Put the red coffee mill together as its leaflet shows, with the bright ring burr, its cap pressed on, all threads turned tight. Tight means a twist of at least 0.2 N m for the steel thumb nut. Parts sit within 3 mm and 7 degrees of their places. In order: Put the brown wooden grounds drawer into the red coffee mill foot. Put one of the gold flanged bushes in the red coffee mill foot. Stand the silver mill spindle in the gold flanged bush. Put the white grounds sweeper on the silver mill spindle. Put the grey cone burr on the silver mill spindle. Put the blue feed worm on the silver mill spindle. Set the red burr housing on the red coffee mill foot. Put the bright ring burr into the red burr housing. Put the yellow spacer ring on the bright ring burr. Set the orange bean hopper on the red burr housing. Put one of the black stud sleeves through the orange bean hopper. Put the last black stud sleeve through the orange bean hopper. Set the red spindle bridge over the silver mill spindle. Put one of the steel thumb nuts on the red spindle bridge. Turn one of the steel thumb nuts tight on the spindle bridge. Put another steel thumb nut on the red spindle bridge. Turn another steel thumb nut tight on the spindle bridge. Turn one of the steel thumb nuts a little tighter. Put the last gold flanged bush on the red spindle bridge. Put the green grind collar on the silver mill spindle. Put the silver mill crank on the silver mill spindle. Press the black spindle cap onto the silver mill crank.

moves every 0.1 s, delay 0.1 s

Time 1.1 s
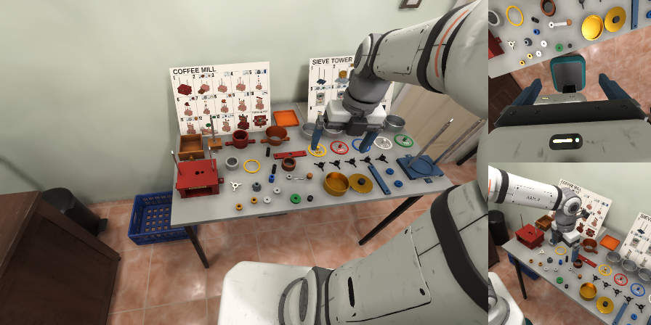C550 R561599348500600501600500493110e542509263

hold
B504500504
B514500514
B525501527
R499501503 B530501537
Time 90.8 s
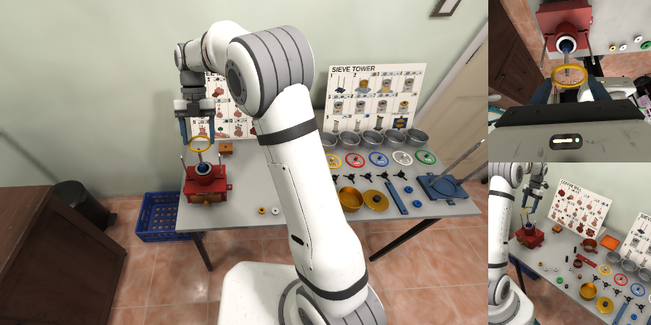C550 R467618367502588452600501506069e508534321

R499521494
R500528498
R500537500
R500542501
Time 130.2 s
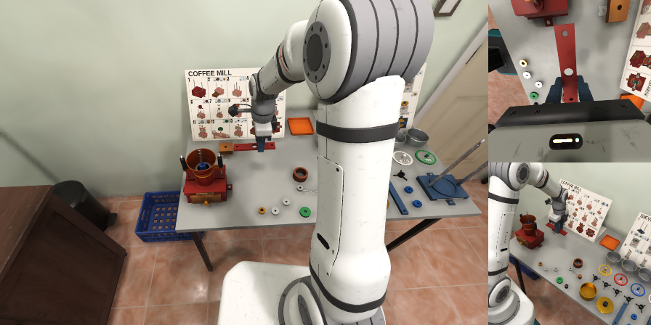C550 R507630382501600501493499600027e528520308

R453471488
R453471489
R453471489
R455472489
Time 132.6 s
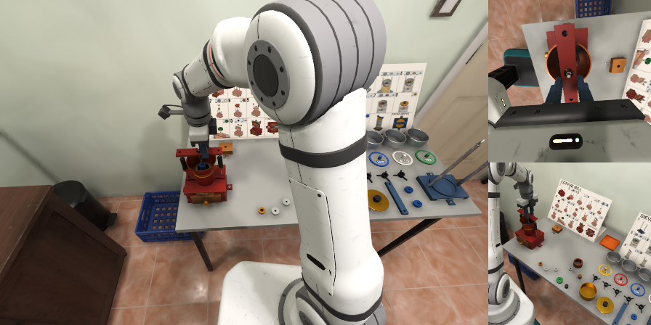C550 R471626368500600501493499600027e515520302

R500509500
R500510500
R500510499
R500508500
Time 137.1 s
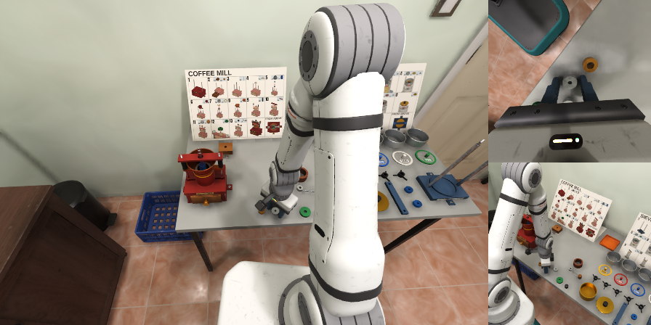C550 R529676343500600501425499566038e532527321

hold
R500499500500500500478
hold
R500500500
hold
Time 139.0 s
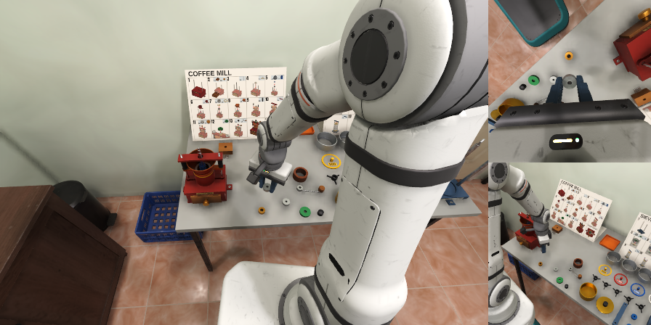C550 R514639351500600501408499539026e533513291

R457471524500474500500
R456474524500473500500
R456475524500473501500
R457475524500473501500
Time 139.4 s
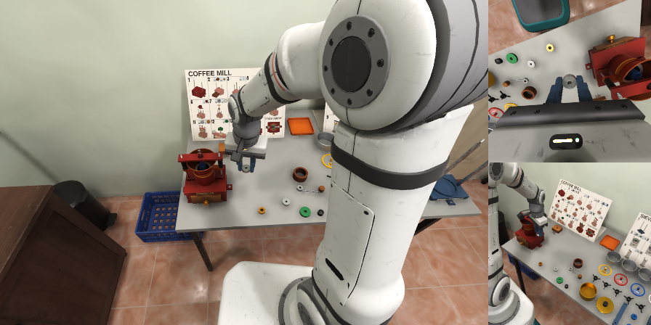C550 R496628360500600501400500502026e528514292

R459477523500475501500
R464480520500478500500
R473485515500483500500
R482489510500488500500
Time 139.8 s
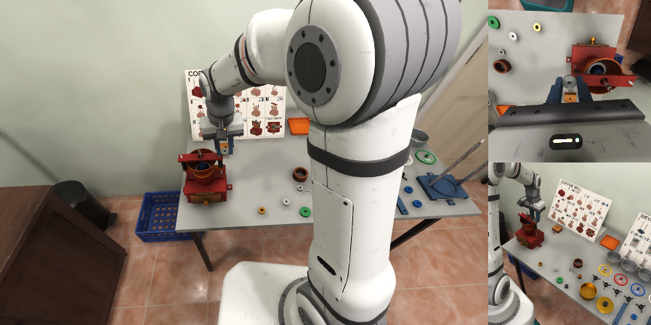C550 R484621367500600500403500476026e523516297

R490494505500494501500
R495497503500497501500
hold
hold
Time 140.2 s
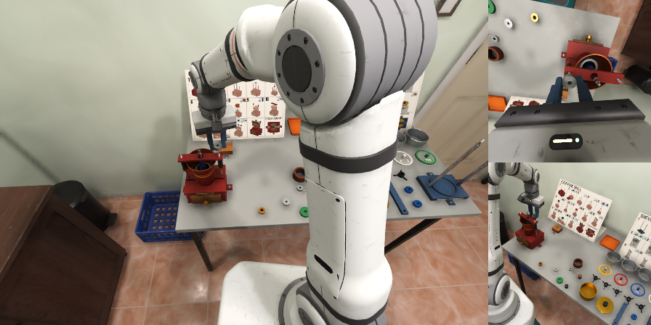C550 R481619369499600500405499470026e522517298

hold
R501508499
R501515499
R501517500
R500512501
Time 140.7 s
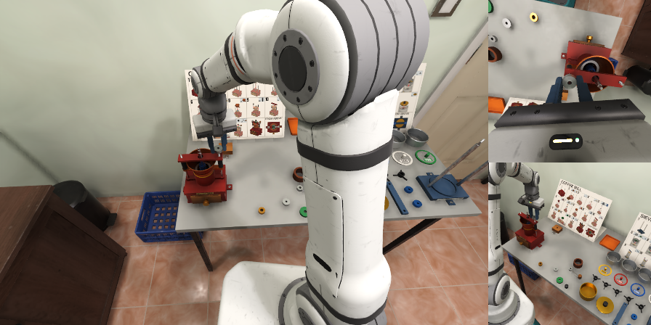C550 R481624368499600500405499470026e521518299

R500510500501501500500
R500509499
hold
hold
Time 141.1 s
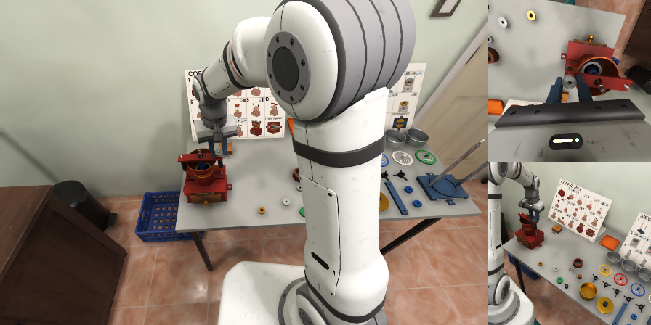C550 R481627369499600501404500471026e520518301

R500502500499512500500
R500502500499527500500
R500502500500544500500
R500502500500556500500
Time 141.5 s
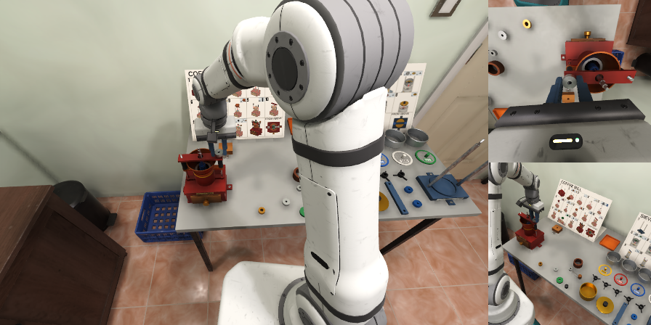C550 R481627369499600501401499512026e520519301

R500502500500563500500
R500502500499566500500
R500502500500566500500
R500502500500566500500
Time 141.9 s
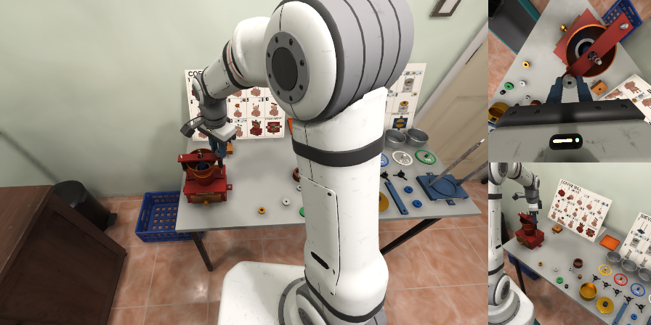C550 R481627369499600501448499585026e520519301

R500502500500565500500
R500502500500565500500
R500502500500565500500
R500502500500566501500
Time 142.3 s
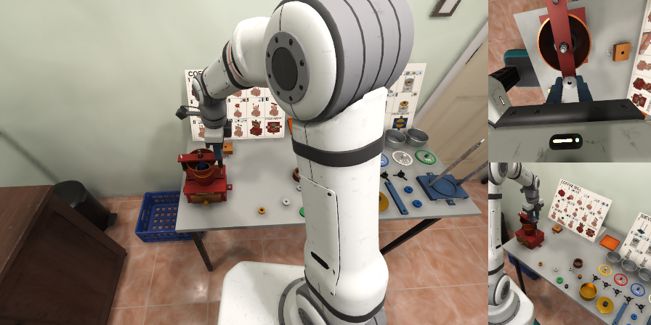C550 R481627369500600501533499594026e520519301

R500502500500566501500
R501502500500566500500
R501502500499565500500
R501502500500565500500
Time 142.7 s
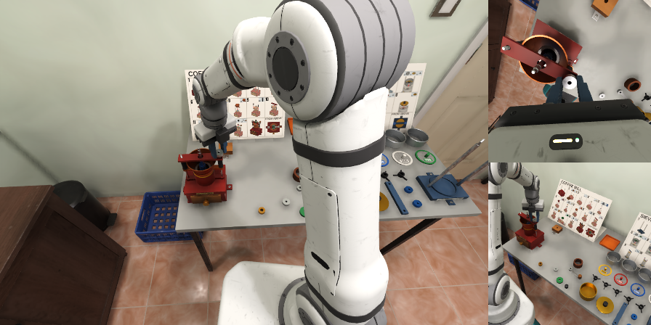C550 R481627369499600501595501533026e520519301

R501502499500566500500
R500502499500566500500
R500502499499566500500
R500502499499565501500
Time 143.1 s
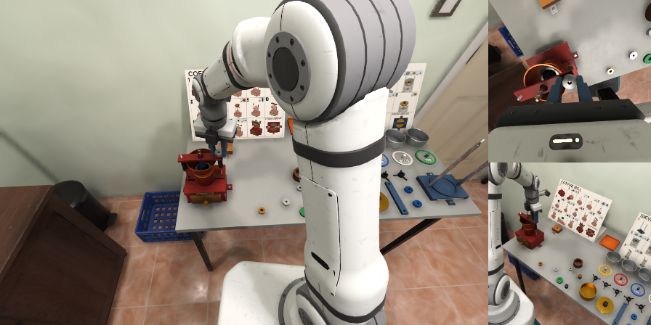C550 R481627369500600501590501456026e520519301

R500502499500565501500
R500502499500565500500
R500502499500566500500
R500502499500566500500
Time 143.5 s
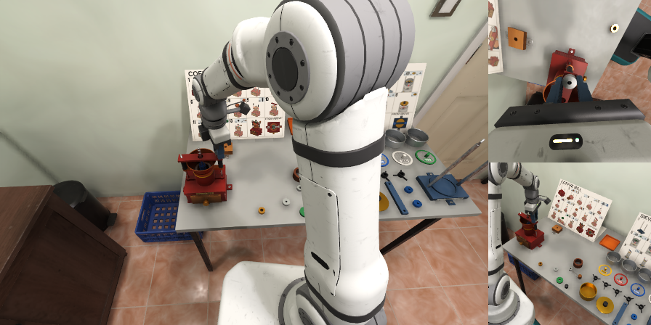C550 R481627369500600501522502402026e520519301

R500502499500566500500
R500502499500563500500
R500502499500553500500
R500502499500539500500
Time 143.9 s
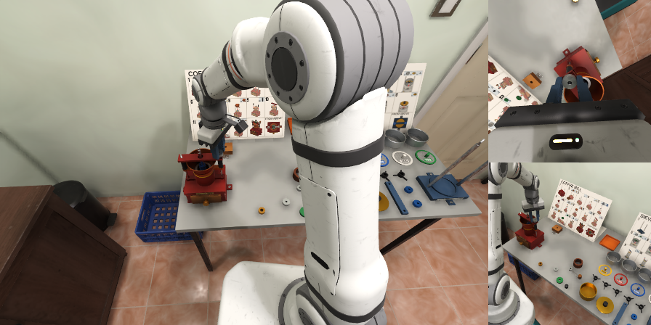C550 R481627369500600501442501418026e520519301

R500502499500522500500
R500502499500509500500
hold
hold
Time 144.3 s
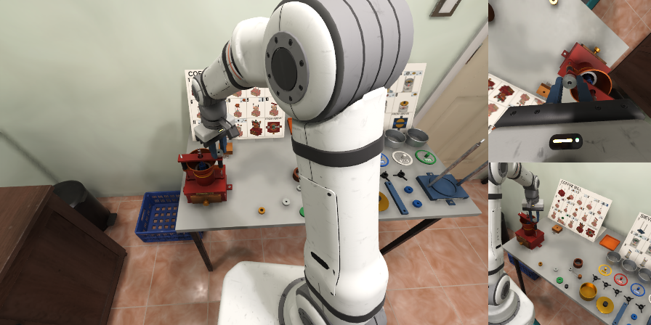C550 R481627369500600501427501431026e520519301

R500502499500500500510
R500502499500500500507
hold
hold
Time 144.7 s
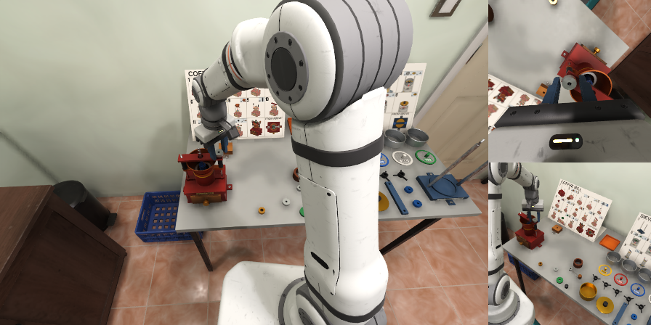C550 R481628368500600501427501431033e520519301

R500499500500498500500
R500499500500488500500
R500500501500474500500
R500500500500457500500
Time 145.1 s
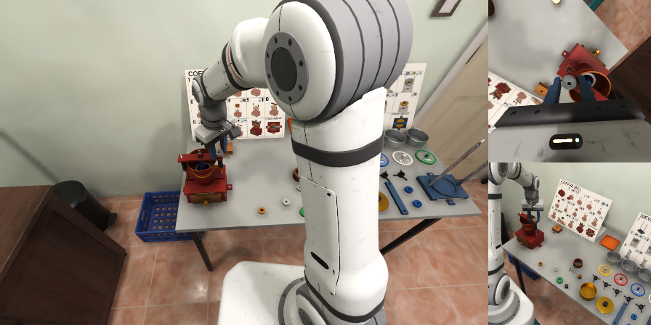C550 R481627368500600501446501416033e520519301

R500500500500444500500
R500500500500437500500
R501500500500435500500
R501500500500435500500
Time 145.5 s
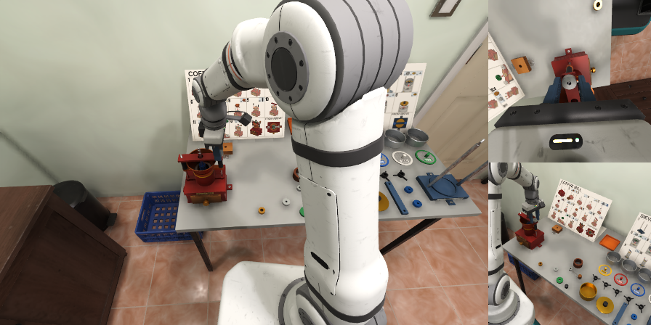C550 R481628368499600502529502404033e520519301

R500500500500436500500
R500500500500436500500
R500500500500435500500
R500500500500435500500
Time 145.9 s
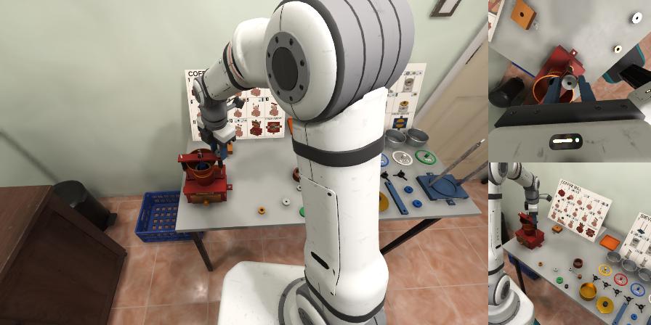C550 R481628368499600501588502452033e520519301

R500500500500435499500
R500500500500435499500
R500500500500435500500
R500499500500435500500
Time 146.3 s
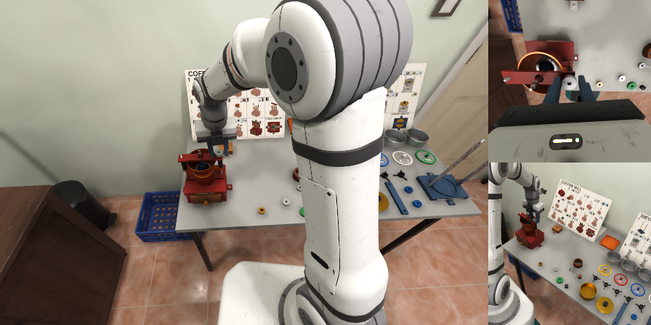C550 R481628369499600501587501549033e520519301

R500500500500435500500
R500500500500435500500
R500500500500436500500
R500500500500436500500
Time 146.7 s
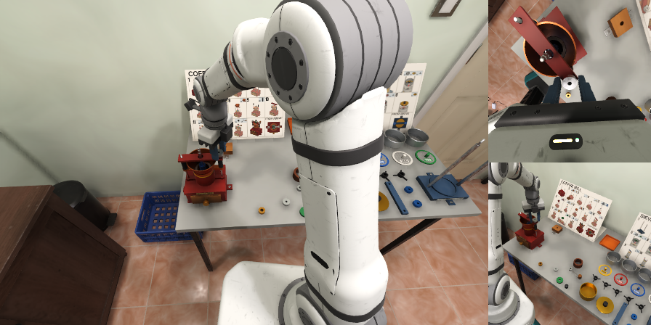C550 R481628369499600501527500596033e520519301

R500500500500435500500
R500500500500435500500
R500500500501435500500
R500500499501435500500
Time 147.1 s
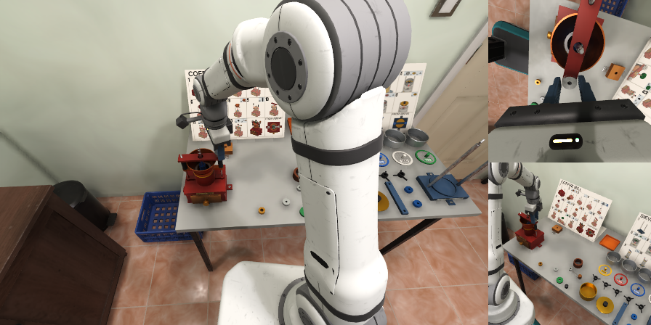C550 R481628369499600500442499581033e520519301

R500500499500435500500
R500499500500435500500
R500500501500438500500
R500500500500448500500
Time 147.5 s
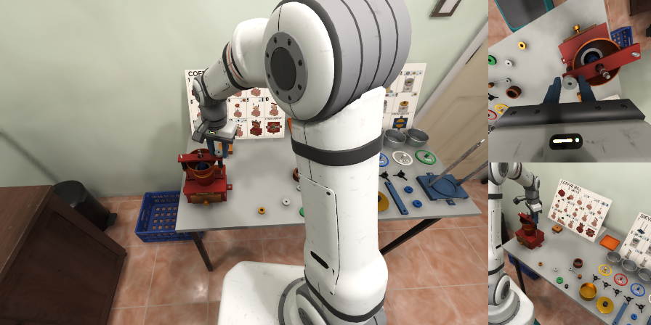C550 R481628369500600501400500496033e520519301

R500500500500461500482
R500500500500478500500
hold
hold
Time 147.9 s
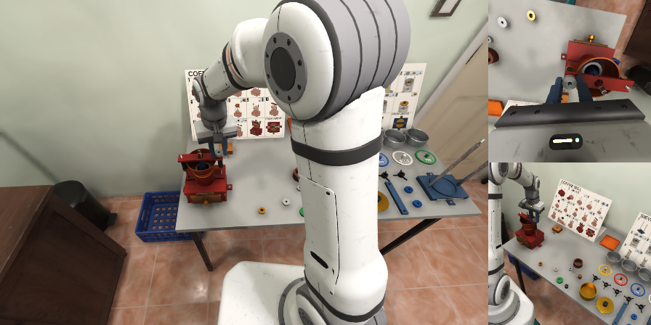C550 R481628369500600501405500470025e520519301

R500500500500502500500
R500500500500513500500
R500500500500526500500
R500500500500544500500
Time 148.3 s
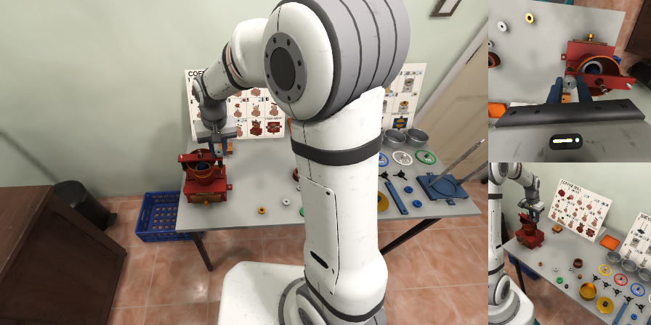C550 R481628369500600501401500486025e520519301

R500500500500556500500
R500500500500563500500
R500500500500565500500
R500500500500565500500
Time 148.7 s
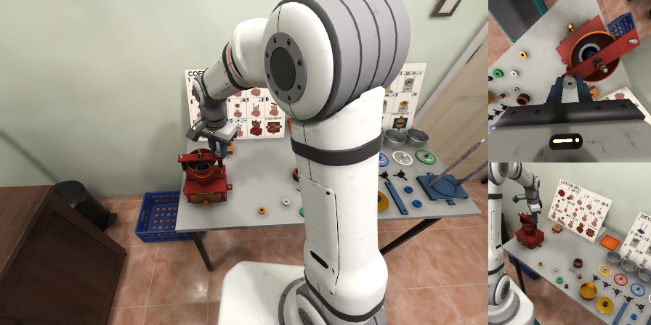C550 R481628369499600500430499572025e520519301

R500500500500565500500
R500500500500565500500
R500500500500565500500
R500500500500564500500
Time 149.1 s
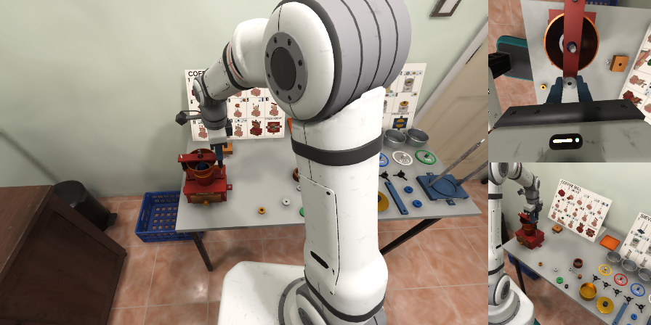C550 R481628369499600501512499599025e520519301

R500500500500564500500
R500500500500565500500
R500500500500565500500
R500500500500565500500
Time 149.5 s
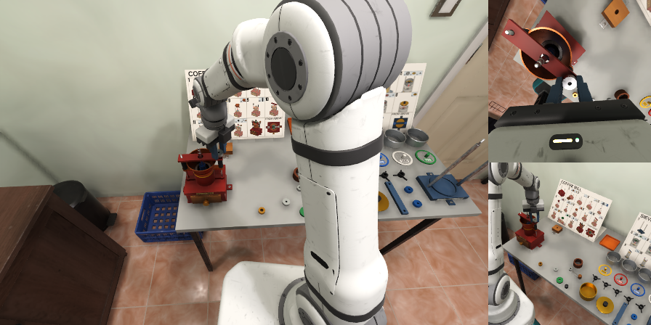C550 R481628369499600501579500562025e520519301

R500500500500565500500
R500500500500565500500
R500500500500565500500
R500500500500565500500
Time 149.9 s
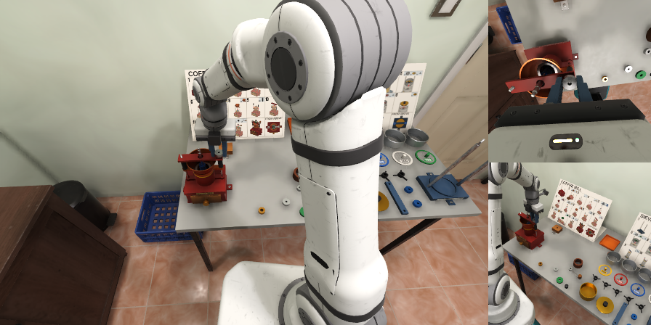C550 R481628369499600501597501477025e520519301

R500500500500565500500
R500500500500565500500
R500500500500564500500
R500500500500564500500
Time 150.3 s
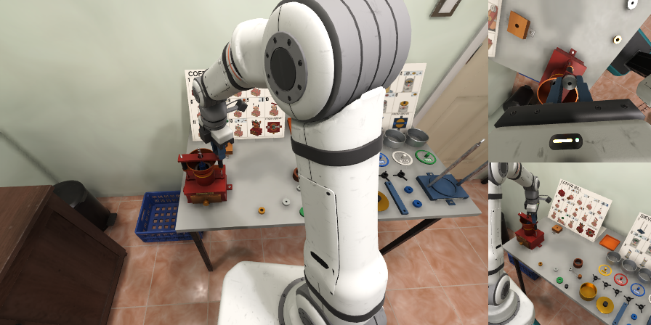C550 R481628369500600501533501406025e520519301

R500500500500565500500
R500500500500565500500
R500500500500563500500
R500500500500553500500
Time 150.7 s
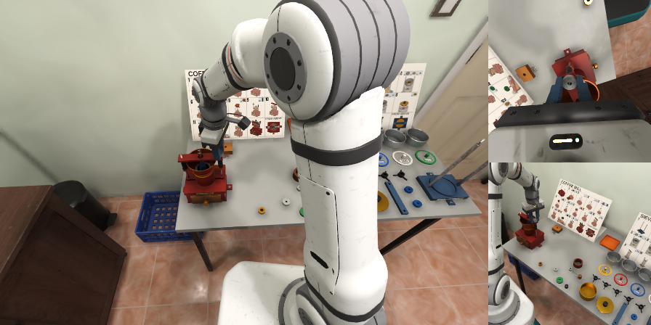C550 R481628369500600501448501414025e520519301

R500500500500539500500
R500500500500521500500
R500500500500508500500
hold
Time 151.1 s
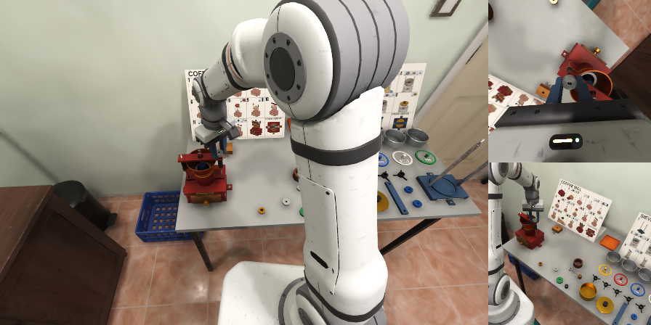C550 R481628369500600501428500431025e520519301

hold
R500500500500500500510
R500500500500500500508
hold
hold
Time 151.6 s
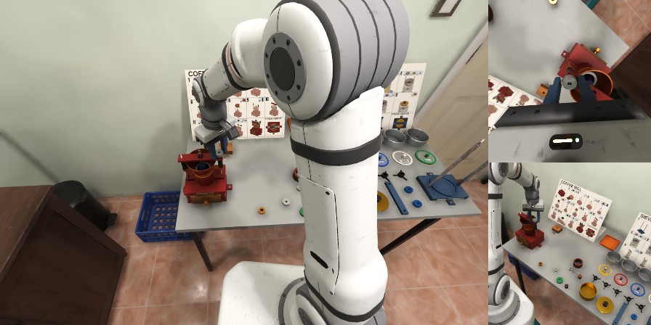C550 R481628369500600501427500431033e520519301

R500499499500498500500
R500499499500488500500
R500500500500474500500
R500500500500457500500
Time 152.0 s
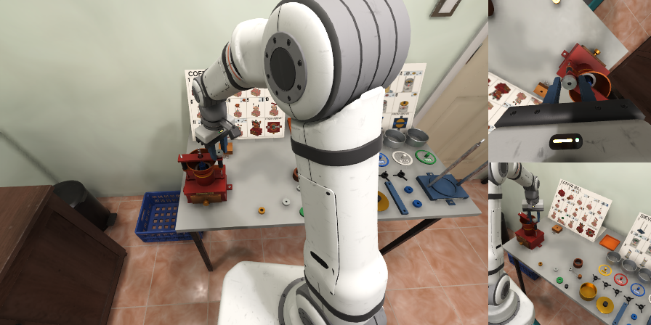C550 R481628368500600501440501420033e520519301

R500500500500444500500
R500499500500437500500
R500500500500435500500
R500500500500435500500
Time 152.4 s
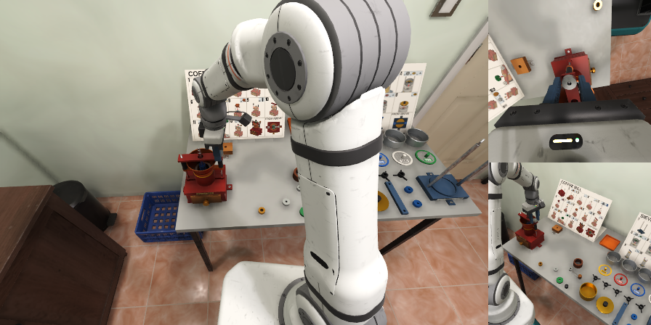C550 R481628368500600501529501404033e520519301

R501500500500435500500
R501499500500435500500
R500499500500435500500
R500500500500436500500
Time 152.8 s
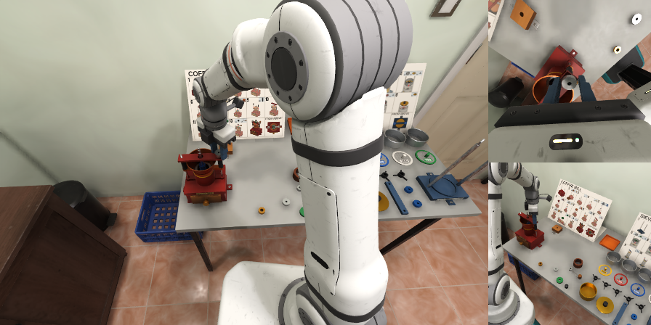C550 R481628369499600501588501453033e520519301

R500500500500436500500
R500500500500435500500
R500500500500435500500
R500500500500435500500
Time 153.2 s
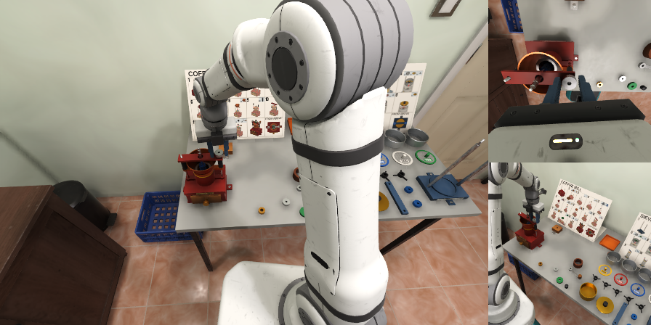C550 R481628369499600501587501549033e520519301

R500500500500435500500
R500499499500435499500
R500499499500435499500
R500499500500435500500
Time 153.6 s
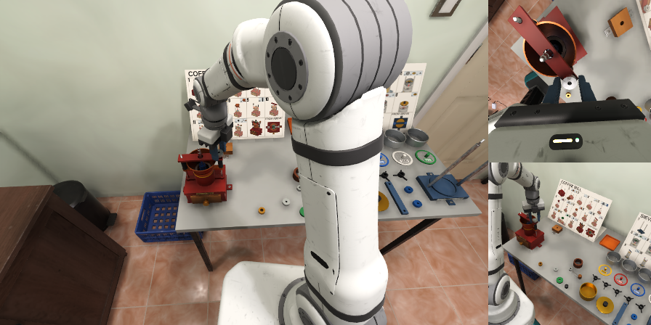C550 R481628368500600501516500599033e520519301

R500500500500436500500
R500500500500436500500
R500500500500435500500
R500500500500435500500
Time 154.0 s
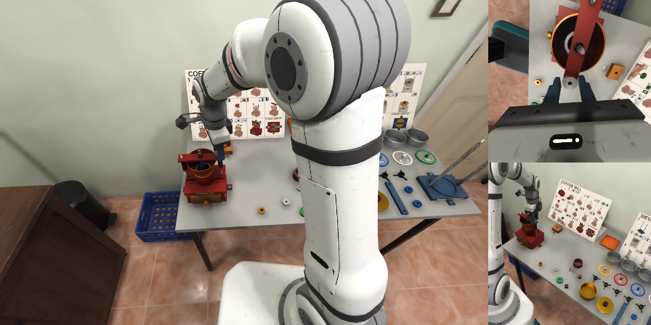C550 R481628368500600500433499574033e520519301

R500500500500435500500
R500500500500435500500
R500499500500438501500
R500500500500448501500
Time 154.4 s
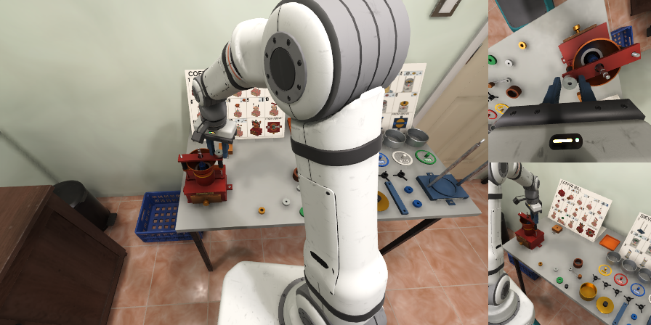C550 R481628368500600500400500506033e520519301

R500500500500461500482
R500500500500478500500
hold
hold
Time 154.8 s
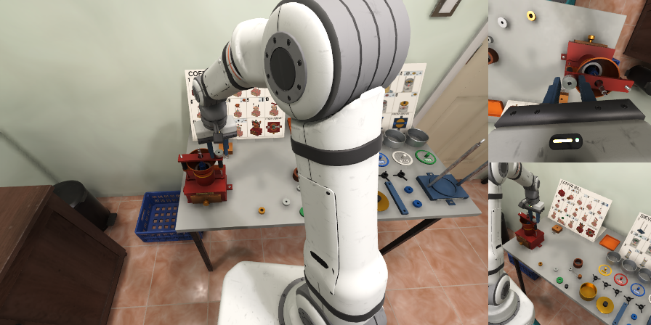C550 R481628368499600500405500470026e520519301

hold
hold
R500500500500502500500
R500500500500513500500
R500500500500526500500
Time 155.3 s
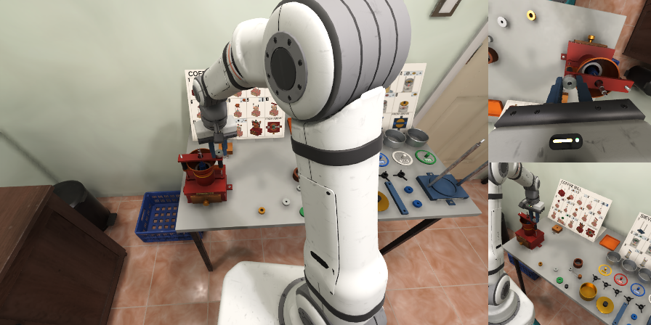C550 R481628369499600500404499472025e520519301

R500500500500543500500
R500500500500556500500
R500500500500563500500
R500500500500565500500
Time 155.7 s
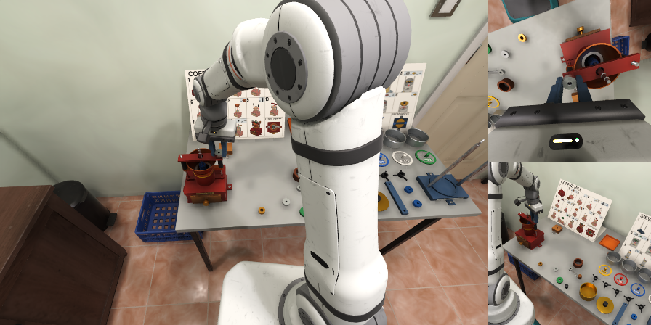C550 R481628369499600501410499544024e520519301

R500500500500565500500
R500500500500565500500
R500500500500565500500
R500500500500565500500
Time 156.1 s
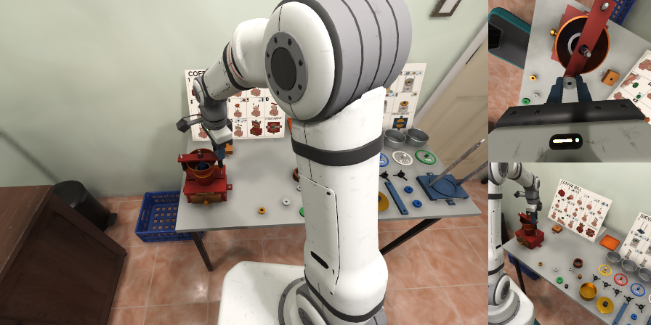C550 R481628369499600501479499598024e520519301

R500500500499565500500
R500500500499564500500
R500500500500564500500
R500500500500565500500
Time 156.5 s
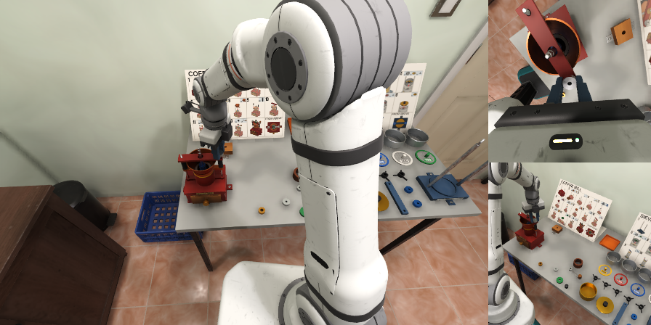C550 R481628369499600501554499584024e520519301

R500500500500565500500
R500500500500565501500
R500500500500565501500
R500500500500565501500
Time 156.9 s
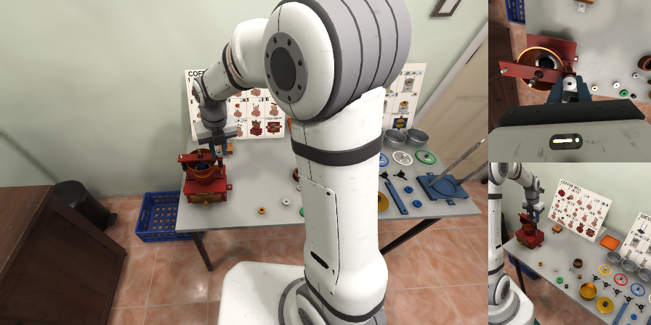C550 R481628369500600501600500499024e520519301

R500500500500565501500
R500500500500565501500
R500500500500565501500
R500500500500565501500
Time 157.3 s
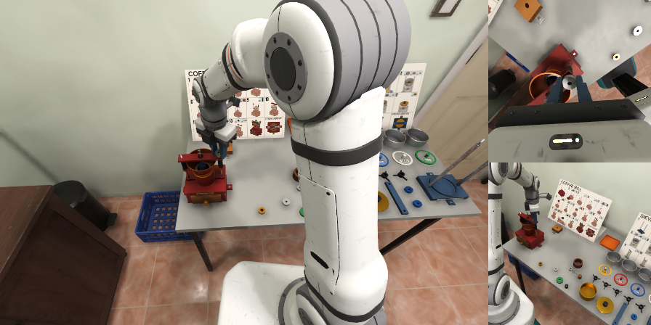C550 R481628369500600501570501429024e520519301

R500500500500565501500
R500500500500565500500
R500500500500565500500
R500500500500562500500
